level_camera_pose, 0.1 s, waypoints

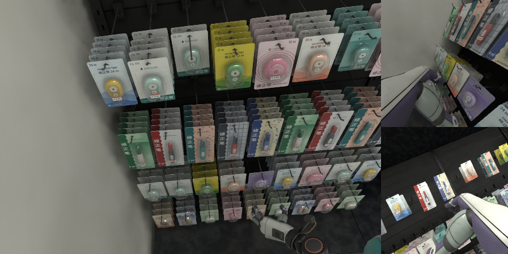R 467 285 385, -73 20 65, 57 -36 74, 93, tips 15 -10 122, 21 103 119, 4 105 123, -13 105 119, -28 101 98. L 172 1002 507, 4 45 89, 100 0 -4, 80, tips 14 0 122, 23 -95 122, 6 -95 123, -9 -31 76, -18 -32 68. Camera 1595, -7 74 67, 100 10 0
R617571346427520565557464574093t500500500i500500500m500500500r500500500l500500500 L543751377504545589600500496080t500500500i500500500m500500500r500500500l500500500

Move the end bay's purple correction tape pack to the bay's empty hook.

R617571346427520566557464574093 L543751376504546589600500495080r500499502l500499502
